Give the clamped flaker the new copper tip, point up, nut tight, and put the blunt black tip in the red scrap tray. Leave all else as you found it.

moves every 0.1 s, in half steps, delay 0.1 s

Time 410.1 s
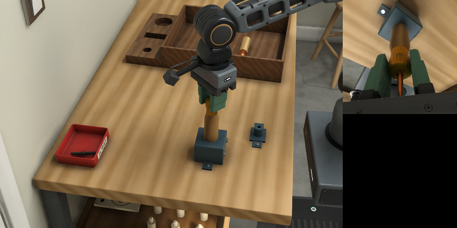C539 R518673469500600500445500584029e598611495

R500500500
hold
R500500500500492500500
R500500500500460500500
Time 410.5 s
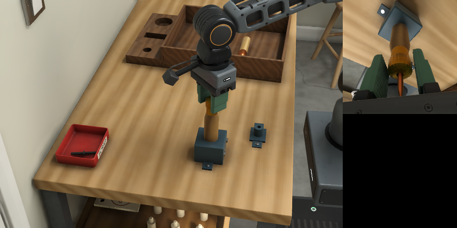C539 R518672469500600500445500583036e598611495

R500500500500428500500
R500500500499414499500
R501500501499410499500
R501500501500408500500
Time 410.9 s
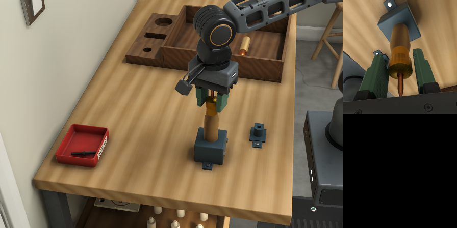C539 R518673469500600500410500543036e598611495

R500498500500410500500
R500500500499410499500
R500500500499410499500
R500500500499410499500
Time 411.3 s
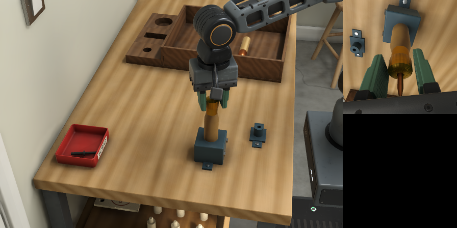C539 R518672469500600500401500483036e598611495

R500500500500410500500
R500500500500410500500
R500498500499416499500
R499500501499448499500
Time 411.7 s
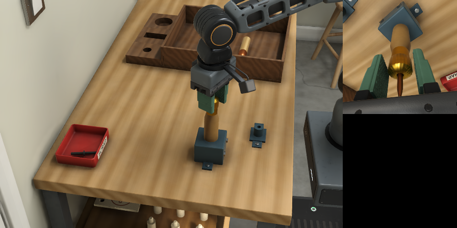C539 R518672469500600500442500419036e598611495

R499500501500482500500
R500500500
R501500499500500500463
hold
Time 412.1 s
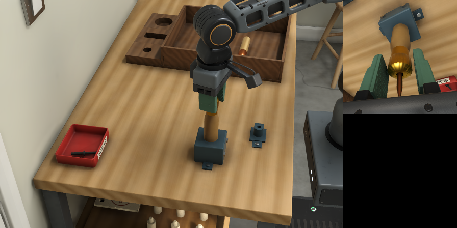C539 R518672469500600500455500411036e598611495

hold
hold
hold
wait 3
R500500500500546500500
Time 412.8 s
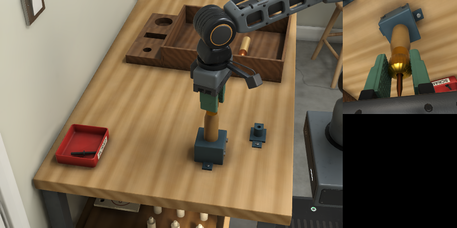C539 R518672469500600500455500411028e598611495

R500500500501590501500
R500500500501604501500
R500500500501604501500
R500500500501604501500
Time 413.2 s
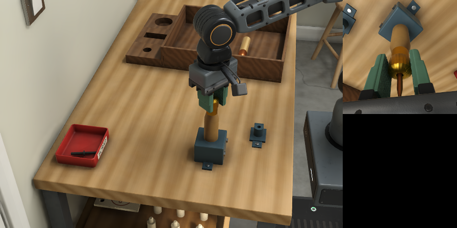C539 R518672469500600500416500447028e598611495

R500500500501604501500
R500500500501606501500
R500500500503604500500
R500500500503606500500
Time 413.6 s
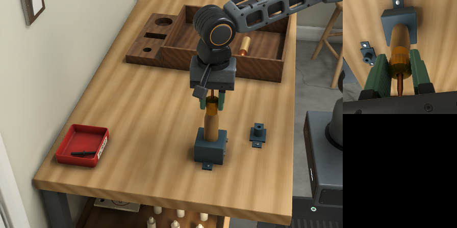C539 R518673469500600499403500524028e598611495

R500500500501600501500
R500500500500564500500
R500500500500524500500
hold
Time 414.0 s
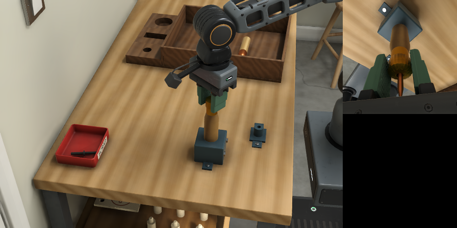C539 R518673469500600500437500578029e598611495

hold
R500500500500500500520
hold
hold
hold
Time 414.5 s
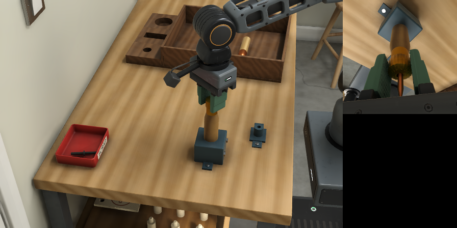C539 R518673469500600500439500579032e598611495

hold
hold
R500480500500500500507
R500448500
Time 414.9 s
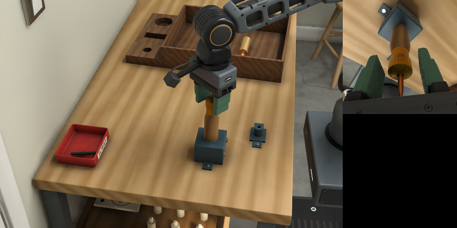C539 R518672469500600500439500579053e598611495

R507424502500500500519
R518420508
R533424513
R550430516
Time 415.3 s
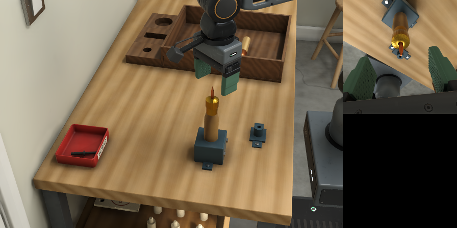C539 R521656470500600500439500579075e600610496

R553440516
R547450516
R532466511
R514484503
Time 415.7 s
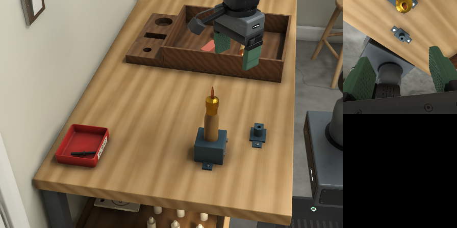C539 R532643473500600500439500579075e610608499

hold
hold
hold
hold
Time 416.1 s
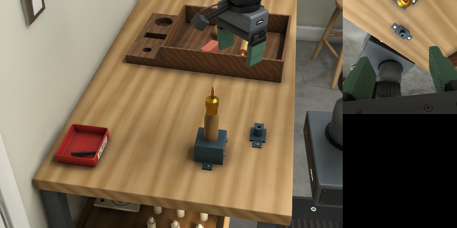C539 R533642474500600500439500579075e612608500

hold
hold
hold
hold
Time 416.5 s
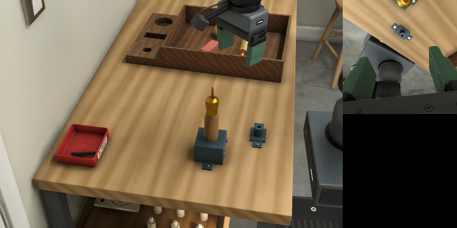C539 R532642474500600500439500579075e612608500

hold
hold
hold
hold
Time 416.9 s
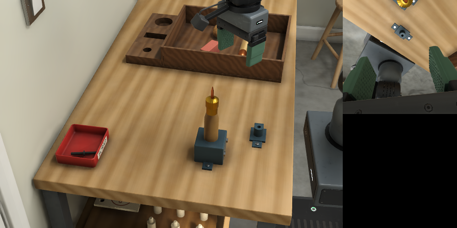C539 R532642474500600500439500579075e612608500

done
